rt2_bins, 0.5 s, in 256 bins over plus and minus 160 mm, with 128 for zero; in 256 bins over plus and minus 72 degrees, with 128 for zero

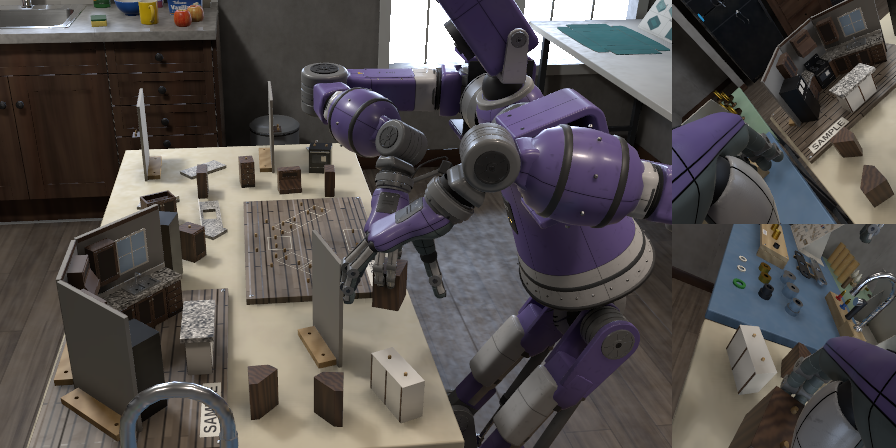R 297 142 152, 0 0 -100, 41 91 1, 53, tips 15 12 125, 24 80 126, 6 80 125, -10 42 56. L 348 424 289, 0 0 -100, -98 18 0, 96, tips 15 12 123, 21 -106 124, 4 -106 125, -13 -107 122. Base. Camera 535 1313 831, -11 -89 -44, -99 12 1

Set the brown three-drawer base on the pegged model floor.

0 176 50 162 128 128 61 154 128 128 128 128 128 128 128 128 128 128 128 128 128 128 128 128 128 128 0 128 128 128 128 128 128 128 128 128 128 128 128 128 128 128
